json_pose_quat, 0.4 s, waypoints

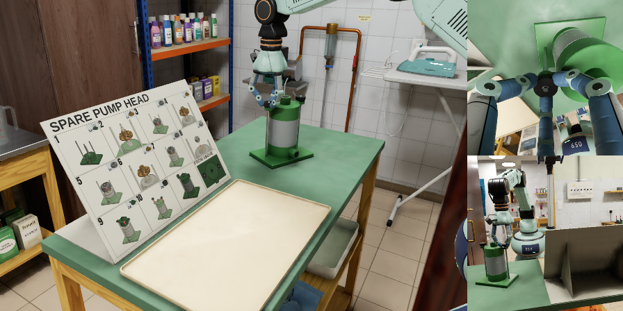R 594 -144 989, -1 1 -100, -88 -48 0, 22, tips 0 -19 145, 18 9 146, -16 11 146. Base. Camera 147 805 1296, 46 -78 -42, -86 -51 1
{"arm": {"position": [0.594, -0.144, 0.989], "rotation": [0.001, -0.861, 0.509, 0.005], "gripper": 0.022, "thumb": [0.000, -0.019, 0.145], "index": [0.018, 0.009, 0.146], "middle": [-0.016, 0.011, 0.146]}, "base": [0.000, 0.000, 0.000]}

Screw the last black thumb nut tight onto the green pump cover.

{"arm": {"rotation": [0.001, -0.866, 0.500, 0.004], "gripper": 0.007, "thumb": [0.000, -0.006, 0.139], "index": [-0.003, 0.003, 0.135], "middle": [0.001, -0.002, 0.135]}}
